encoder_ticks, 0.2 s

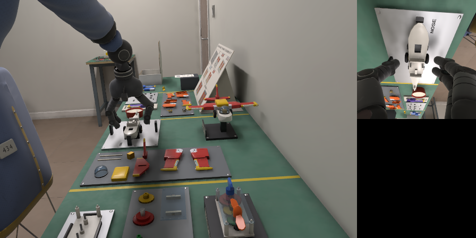R joints 136 17 -105 125 -44 29 27, 495 161 62, -2 29 -96, -100 -5 1, 83, tips 0 -54 177, 15 52 178, -15 52 178. Torso joints 340. Base. Camera 728 -858 398, -6 95 -32, 100 4 -6
3596,2242,851,3469,1547,2376,2360,83,0,-54,177,15,52,178,-15,52,178,340,0,0,2048

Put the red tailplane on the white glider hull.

3618,2251,851,3482,1532,2367,2352,63,0,-42,177,15,40,178,-15,40,178,340,0,0,2048
